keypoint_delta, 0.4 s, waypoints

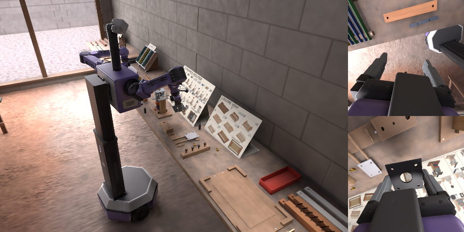R 26 939 1659, 18 97 16, -30 -10 95, 81. L -452 870 2167, 0 100 0, 5 0 -100, 94. Base. Camera 1131, 0 52 85, 100 1 0

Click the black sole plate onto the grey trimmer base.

R469439595530492550443510465 L500500500500500500500500500 B500500500
